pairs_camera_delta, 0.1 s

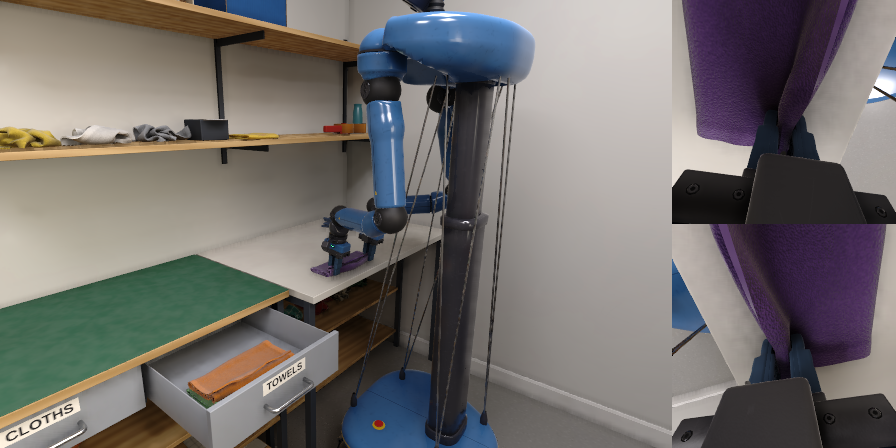R 136 137 1703, -11 94 34, -74 -30 60, 16. L -7 178 1544, -11 93 34, 75 30 -59, 16. Base. Camera 1383, 1 -97 -25

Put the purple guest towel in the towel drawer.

R: position x=-1 y=+2 z=+2 grip=-8 | L: position x=-2 y=+3 z=+2 rotation rx=-0.4 ry=-0.1 rz=+0.3 grip=-8 | base forward=+0 left=+0 turn_left=+0.0
